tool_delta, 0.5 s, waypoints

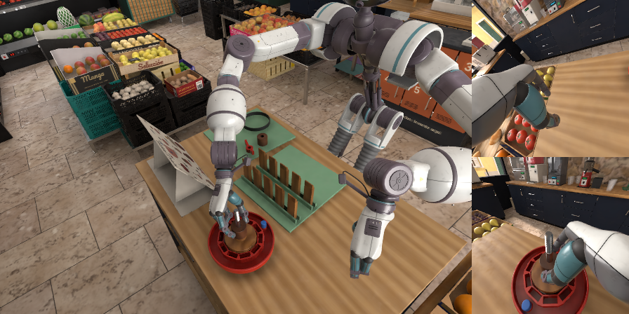R -78 818 534, 40 85 -34, -65 0 -76, 31, tips 22 22 153, 22 90 155, 9 55 78. L 250 762 370, 0 100 0, 37 0 93, 35, tips 22 -20 153, 22 -96 155, 9 -55 92. Base. Camera 1806, -7 68 73, 99 10 0

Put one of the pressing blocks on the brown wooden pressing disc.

R535500444499500501511t500491500i500511500m500499507 L500499500500500500501t500500500i500501500m500500499 B500500500
